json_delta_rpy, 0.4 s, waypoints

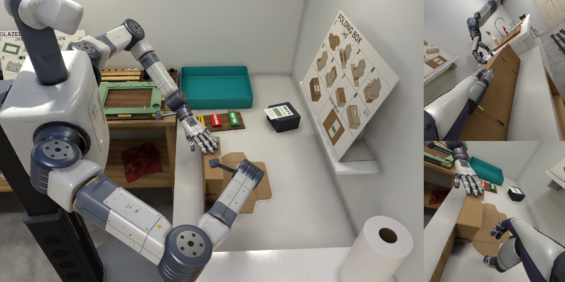R 519 -65 950, -20 7 -98, 45 89 -3, 47, tips 15 16 125, 24 78 126, 6 79 125, -10 40 65, -21 39 59. L 421 189 886, 18 -35 -92, -40 83 -39, 32, tips 56 -104 74, 29 -147 92, 5 -156 98, -21 -146 94, -39 -123 85. Base. Camera 328 -779 1854, 11 72 -68, 99 -15 1

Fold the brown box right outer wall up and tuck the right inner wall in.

{"right": {"position": {"x": -89.9, "y": -45.2, "z": 35.6}, "rotation": {"roll": 2.1, "pitch": -6.4, "yaw": -4.4}, "grip": 0.52, "thumb": {"thumb_x": 0.1, "thumb_y": -2.2, "thumb_z": 0.1}, "index": {"index_x": 0.1, "index_y": 0.9, "index_z": 0.1}, "middle": {"middle_x": 0.0, "middle_y": 0.9, "middle_z": 0.1}, "ring": {"ring_x": -0.1, "ring_y": 0.1, "ring_z": -0.6}, "little": {"little_x": -0.5, "little_y": 0.0, "little_z": -0.5}}, "left": {"position": {"x": -1.3, "y": 1.4, "z": -12.2}, "rotation": {"roll": 2.6, "pitch": 1.9, "yaw": 0.7}, "grip": 0.18, "thumb": {"thumb_x": 1.0, "thumb_y": 0.3, "thumb_z": 0.2}, "index": {"index_x": -3.6, "index_y": 11.4, "index_z": 13.4}, "middle": {"middle_x": 0.0, "middle_y": 8.4, "middle_z": 9.9}, "ring": {"ring_x": 1.5, "ring_y": 2.3, "ring_z": 2.9}, "little": {"little_x": -0.6, "little_y": 0.7, "little_z": 0.1}}, "base": {"forward": 0.0, "left": 0.1, "turn_left": 0.0}}
